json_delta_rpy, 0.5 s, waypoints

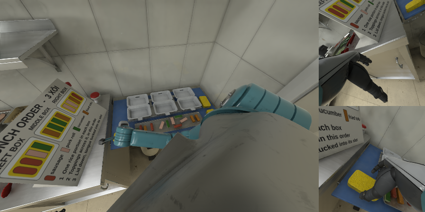R 432 -119 51, 17 19 -97, 75 -66 0, 47, tips 15 4 125, 16 88 125, 6 44 74. L 281 237 41, 0 0 -100, -100 0 0, 96, tips 15 12 123, 21 -106 124, 4 -106 125. Base. Head -48 49. Camera 86 -58 627, 44 -48 -76, -74 -67 0

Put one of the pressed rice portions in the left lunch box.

{"right": {"position": {"x": 1.0, "y": 2.8, "z": -8.8}, "rotation": {"roll": 0.1, "pitch": 0.0, "yaw": 0.1}, "thumb": {"thumb_x": -0.1, "thumb_y": -0.5, "thumb_z": -0.4}, "index": {"index_x": 0.0, "index_y": 0.1, "index_z": 0.0}, "middle": {"middle_x": 0.0, "middle_y": 0.0, "middle_z": -0.1}}, "left": {"position": {"x": 0.0, "y": 0.1, "z": 0.1}}, "base": {"forward": -0.1, "left": -0.1, "turn_left": 0.0}}
